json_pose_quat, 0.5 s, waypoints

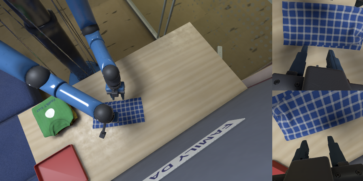R 573 58 139, 2 0 -100, 55 83 1, 46. L 480 154 144, 24 -10 -97, -51 -86 -4, 46. Base. Camera 721 128 993, -25 15 -96, 54 84 0
{"right": {"position": [0.573, 0.058, 0.139], "rotation": [0.011, 0.288, 0.958, 0.001], "gripper": 0.046}, "left": {"position": [0.480, 0.154, 0.144], "rotation": [0.017, 0.955, -0.265, 0.131], "gripper": 0.046}, "base": [0.000, 0.000, 0.000]}

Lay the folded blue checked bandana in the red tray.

{"right": {"position": [0.592, 0.073, 0.139], "rotation": [0.010, 0.218, 0.976, 0.001]}, "left": {"position": [0.473, 0.133, 0.144], "rotation": [0.025, 0.968, -0.218, 0.122]}, "base": [0.000, -0.001, 0.000]}
